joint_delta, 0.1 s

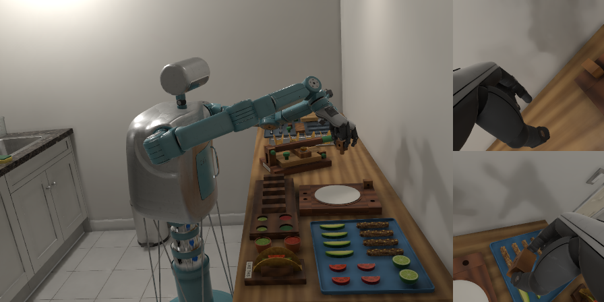R joints 115 -4 -98 44 -108 91 -83, 664 -51 274, 12 12 -98, 67 -75 -1, 16, tips 15 25 124, 15 68 125, 6 44 63. L joints 84 15 -52 63 29 -92 36, 680 191 187, -4 18 -98, -99 -16 1, 29, tips 15 -17 124, 15 -77 125, 6 -43 74. Torso joints 298. Base. Camera 655 -1453 734, -27 91 -31, 96 24 -11

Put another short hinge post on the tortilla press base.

R501499500500500501501485t502518495i503481495m500500500 L499502501502501499500501t500500500i500501500m500500500 B499535557
